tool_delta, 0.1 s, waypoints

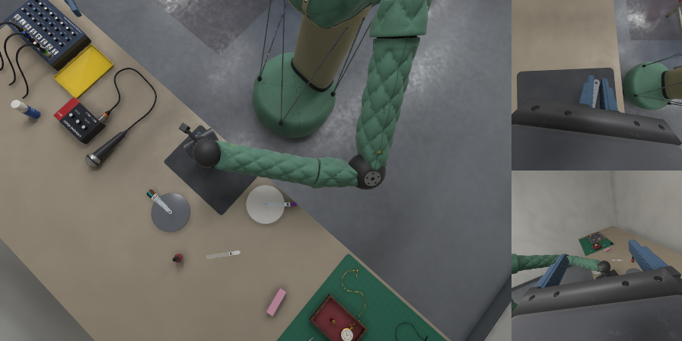R -320 534 477, 50 7 -86, -86 3 -50, 110. L -206 1022 327, -32 80 51, 84 0 54, 12. Camera 1071, 1 98 19, 100 -1 0

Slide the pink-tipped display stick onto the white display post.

R501498501500500500500 L418529420523501470488
